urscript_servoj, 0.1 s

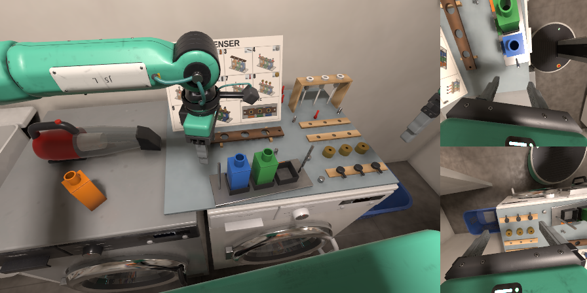R joints 28 122 -31 121 115 -77 12, 351 -536 244, 0 0 -100, 0 100 0, 110. L joints 99 14 -89 110 -81 88 -16, 444 -50 199, 0 -3 -100, -93 36 -1, 62. Torso joints 630. Base. Camera 130 -18 567, 64 -13 -76, -20 -98 0
servoj([0.4842, 2.1378, -0.5336, 2.1165, 2.0140, -1.3385, 0.2120]) # right
rq_move(0) # right
servoj([1.7315, 0.2489, -1.5488, 1.9152, -1.4060, 1.5399, -0.2742]) # left
rq_move(110) # left
set_torso([0.630])
set_base([0.000, 0.000, 0.0000])

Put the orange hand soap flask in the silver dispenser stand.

servoj([0.4839, 2.1380, -0.5326, 2.1161, 2.0141, -1.3396, 0.2120]) # right
servoj([1.7478, 0.3653, -1.5676, 1.9953, -1.4050, 1.5209, 0.0362]) # left
